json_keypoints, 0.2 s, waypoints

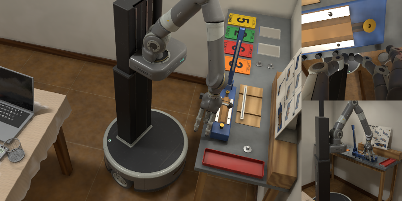R 445 -51 62, -1 0 -100, 19 -98 -1, 13, tips 0 -20 175, 30 95 176, 0 16 178, -30 95 176. Base. Camera 921 -1196 1495, -40 54 -74, 79 61 2
{"arm": {"points": [446.2, -51.9, 182.4, 442.0, -35.4, 62.5, 448.2, -67.5, 62.3], "thumb": [0.0, -19.6, 175.3], "index": [30.3, 94.6, 176.2], "middle": [0.0, 16.4, 178.0], "ring": [-30.3, 94.6, 176.2]}, "base": [0.0, 0.0, 0.000]}

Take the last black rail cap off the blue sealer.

{"arm": {"points": [445.2, -53.9, 155.1, 443.1, -44.0, 35.1, 447.0, -64.0, 35.2], "thumb": [0.0, -8.6, 171.3], "index": [30.3, 95.1, 175.8], "middle": [0.0, -3.1, 170.0], "ring": [-30.3, 95.1, 175.9]}}
